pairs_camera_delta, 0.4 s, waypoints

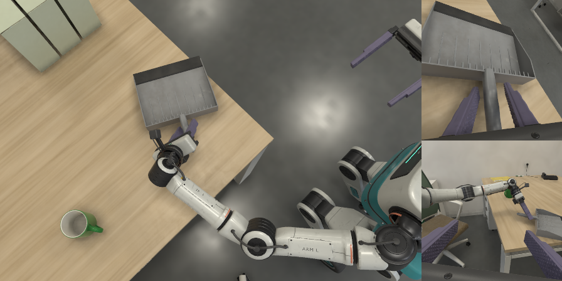R 416 -150 912, -77 61 19, -52 -77 36, 128. L -76 -43 1155, 19 -49 85, 81 -42 -42, 48. Camera 1148, 0 -25 -97

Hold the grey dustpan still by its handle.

R: position x=+0 y=+0 z=+0 | L: position x=+1 y=-1 z=+8 rotation rx=+0.7 ry=+0.2 rz=+0.2 grip=-2
